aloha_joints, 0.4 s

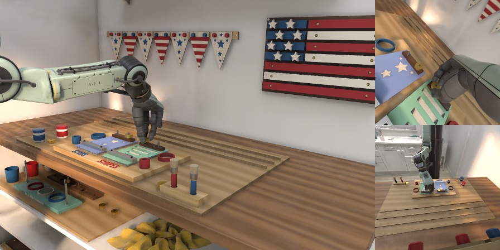R joints -12 5 92 22 -64 -36, 562 193 67, 1 3 -100, 72 70 3, 17, tips 19 37 148, 32 74 150, 8 73 149, -13 51 68. Torso joints 780. Base. Camera 192 -825 380, 45 86 -24, 89 -45 2
[-0.208, 0.081, 1.604, 0.392, -1.125, -0.629, 0.15, 0.019, 0.037, 0.148, 0.032, 0.074, 0.150, 0.008, 0.073, 0.149, -0.013, 0.051, 0.068, 0.780, 0.000, 0.000, 0.000]

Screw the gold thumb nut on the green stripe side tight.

[-0.344, 0.020, 1.675, 0.000, -1.021, 0.007, 0.02, 0.022, 0.050, 0.144, 0.030, 0.064, 0.147, 0.008, 0.069, 0.147, -0.013, 0.051, 0.068, 0.780, 0.000, 0.000, 0.000]
